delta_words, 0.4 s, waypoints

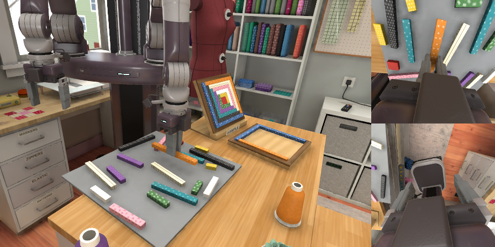R -412 269 704, 0 100 0, -99 0 15, 94. L -16 360 607, 0 100 0, -57 0 -82, 15. Base. Camera 1130, 2 41 91, 100 -5 0

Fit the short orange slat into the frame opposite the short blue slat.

R right 0 tipaway 0 L right 130 up 23 away 40 tipaway 1 ccw 26 tipright 1 close 15 B500500500
